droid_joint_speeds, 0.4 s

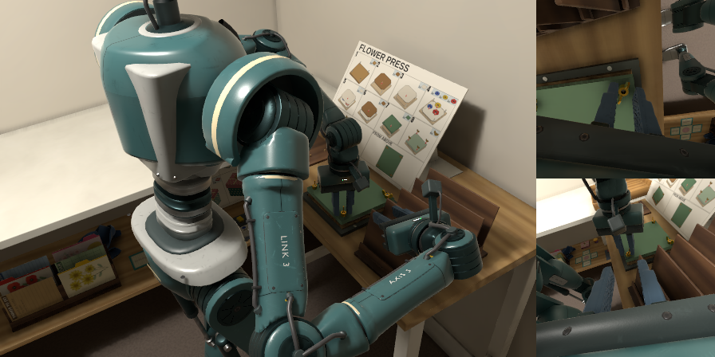R joints -39 34 33 120 -68 79 -82, 266 -277 184, 31 87 -38, 94 -33 1, 32. L joints 75 -6 -111 86 -105 70 -24, 322 -103 58, -1 0 -100, -85 53 0, 21. Torso joints 487. Base. Camera -291 -699 793, 45 66 -60, 79 -61 -9

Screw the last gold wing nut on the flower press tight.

[0.00, 0.00, 0.00, 0.00, 0.00, 0.00, 0.00, 0.71, -0.15, 0.05, 0.15, -0.01, -0.15, 0.13, 2.17, 0.65, 0.002, 0.000, 0.000, 0.000]
